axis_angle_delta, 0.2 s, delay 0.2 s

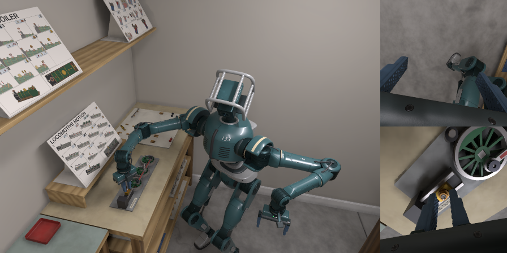R 551 -223 78, -1 0 -100, -100 -3 1, 20. L 189 420 33, 0 0 -100, 42 -91 0, 110. Base. Camera 1050 703 1107, -61 -59 -54, -71 71 2

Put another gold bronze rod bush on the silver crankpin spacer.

right position: -5.5 -4.4 2.3; rotation: -0.02 -0.02 -1.00 4.1; gripper: 2.6
left position: 0.0 0.0 0.0
